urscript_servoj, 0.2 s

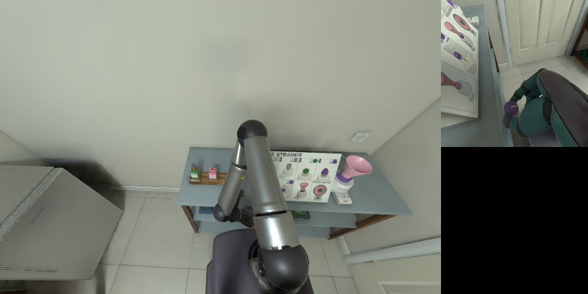R joints -8 72 27 130 90 -73 81, 298 -17 59, 55 -30 -78, -54 -84 -6, 11, tips 15 27 124, 16 62 125, 6 45 63, -10 43 56, -22 42 50. Torso joints 790. Base. Head 0 49. Camera 20 155 873, 66 0 -75, 0 -100 0
servoj([-0.1385, 1.2491, 0.4652, 2.2727, 1.5755, -1.2669, 1.4077])
rq_move(226)
set_thumb([0.015, 0.027, 0.124])
set_index([0.016, 0.062, 0.125])
set_middle([0.006, 0.045, 0.063])
set_ring([-0.010, 0.043, 0.056])
set_little([-0.022, 0.042, 0.050])
set_torso([0.790])
set_base([0.000, 0.000, 0.0000])
set_head([-0.0008, 0.8490])

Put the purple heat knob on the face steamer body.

servoj([-0.1354, 1.2481, 0.4630, 2.2750, 1.5714, -1.2646, 1.4083])
rq_move(255)
set_thumb([0.017, 0.042, 0.120])
set_index([0.017, 0.049, 0.121])
set_middle([0.006, 0.044, 0.063])
set_ring([-0.011, 0.042, 0.056])
set_base([0.000, -0.011, 0.0001])
set_head([-0.0022, 0.8492])
